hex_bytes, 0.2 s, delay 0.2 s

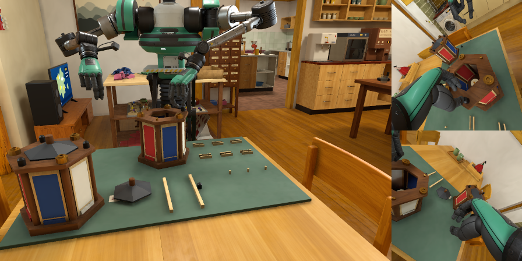R -360 197 936, 1 100 0, 36 0 -93, 16, tips 15 31 125, 24 62 125, 6 62 125, -10 40 66, -21 39 60. L -64 237 972, 1 100 0, 73 0 68, 20, tips 15 -29 125, 24 -64 126, 6 -64 125, -10 -40 66, -22 -39 60. Base. Camera 468, 0 34 94, 100 0 0

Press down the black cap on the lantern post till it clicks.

800800800800800800D5D8008008008008008008008008008008008008008008007FA80283A800800800C93800800800800800800800800800800800800800800800800800800
